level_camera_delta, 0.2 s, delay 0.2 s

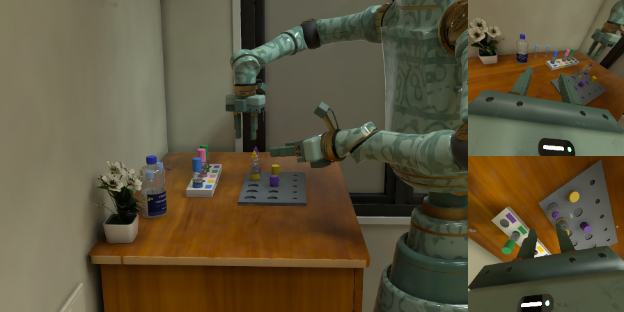R 28 384 1737, 0 100 1, 90 0 -43, 38. L 107 329 1326, -76 20 62, 64 0 77, 52. Base. Camera 520, -1 25 97, 100 2 0

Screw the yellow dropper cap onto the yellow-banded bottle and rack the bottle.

R575513495499396499500 L500500500500500500500 B500500500
